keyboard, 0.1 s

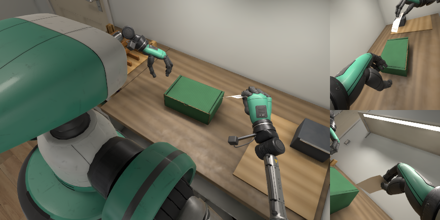R 269 566 510, 1 50 86, -2 -86 50, 0, tips 15 42 123, 21 53 124, 4 54 124, -12 49 121, -27 52 109. L -47 610 703, 9 96 -26, -100 8 -5, 42, tips 15 -18 124, 21 -76 125, 4 -75 125, -12 -75 122, -27 -77 109. Base. Camera 1610, -4 78 63, 100 5 0

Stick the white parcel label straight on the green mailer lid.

R> a19 f1 w14 k1 q5
